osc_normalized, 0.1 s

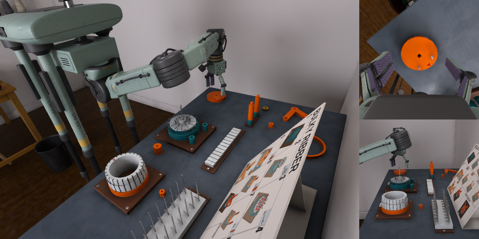R 522 386 47, 0 0 -100, 85 -52 0, 112. Base. Camera 983 -438 516, -55 62 -55, 79 60 -11

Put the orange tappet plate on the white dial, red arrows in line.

[0.002, -0.005, -0.039, 0.000, 0.000, 0.000, -0.86, 0.000, 0.000, 0.000]
